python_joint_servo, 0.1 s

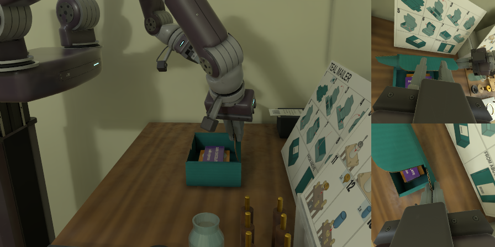R joints 7 60 3 84 -128 -42 54, 556 -130 953, 12 51 -85, 97 -23 0, 6. L joints -16 5 54 103 -11 -39 24, 504 35 1068, 76 -34 -55, -20 -93 29, 29. Torso joints 806. Base. Camera 565 -874 1225, -16 94 -31, 99 15 -4
right.servo_j([0.121, 1.040, 0.054, 1.472, -2.233, -0.730, 0.943])
right.gripper.move(0.006)
left.servo_j([-0.279, 0.084, 0.950, 1.794, -0.185, -0.678, 0.424])
left.gripper.move(0.029)
torso.move(0.806)
base.move(0.000, 0.000, 0.000)

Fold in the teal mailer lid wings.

right.servo_j([0.121, 1.041, 0.053, 1.470, -2.233, -0.732, 0.943])
right.gripper.move(0.000)
left.servo_j([-0.063, 0.124, 0.919, 1.800, -0.638, -0.718, 0.492])
left.gripper.move(0.035)
